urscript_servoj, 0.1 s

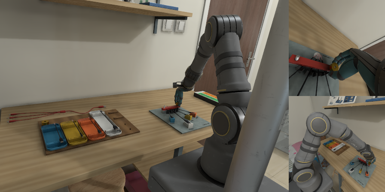R joints 14 24 -18 109 36 13 -33, 496 -226 49, 0 1 -100, 89 -47 0, 23, tips 13 20 104, 21 55 106, 5 56 105. Torso joints 473. Base. Camera -179 476 409, 77 -54 -33, -55 -83 9
servoj([0.2364, 0.4187, -0.3159, 1.9101, 0.6343, 0.2255, -0.5756])
rq_move(183)
set_thumb([0.013, 0.020, 0.104])
set_index([0.021, 0.055, 0.106])
set_middle([0.005, 0.056, 0.105])
set_torso([0.473])
set_base([0.000, 0.000, 0.0000])

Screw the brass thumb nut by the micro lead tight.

servoj([-0.1250, 0.4933, -0.6718, 1.9086, 0.5328, 0.2396, -0.1773])
rq_move(240)
set_thumb([0.014, 0.035, 0.100])
set_index([0.019, 0.048, 0.103])
set_middle([0.005, 0.048, 0.102])
set_base([0.000, 0.000, -0.0001])
